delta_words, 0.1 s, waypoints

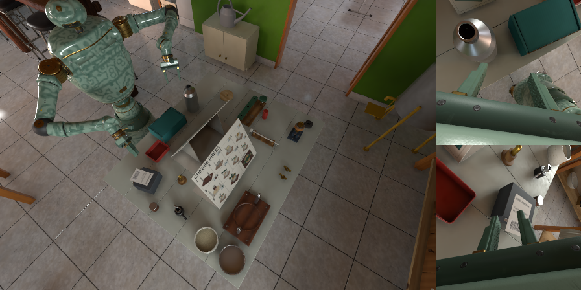R -500 993 525, 52 69 -50, 22 -67 -71, 30. L -323 916 1018, 10 90 -42, -97 -1 -26, 70. Base. Camera 1156, -3 87 50, 100 4 0

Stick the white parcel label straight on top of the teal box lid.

R left 13 up 2 near 14 tipnear 9 ccw 4 tipright 1 L right 0 B500500500
